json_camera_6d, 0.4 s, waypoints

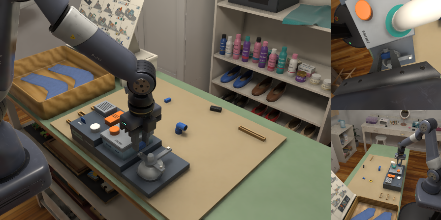R -71 96 938, -6 79 61, 71 -40 58, 25. Base. Camera 716, -2 -83 -56
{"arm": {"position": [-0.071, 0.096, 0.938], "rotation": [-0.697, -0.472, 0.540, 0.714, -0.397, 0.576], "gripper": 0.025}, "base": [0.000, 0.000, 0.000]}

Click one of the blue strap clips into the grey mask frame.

{"arm": {"position": [-0.073, 0.104, 0.943], "rotation": [-0.699, -0.472, 0.537, 0.712, -0.395, 0.581], "gripper": 0.000}, "base": [0.000, 0.000, 0.000]}
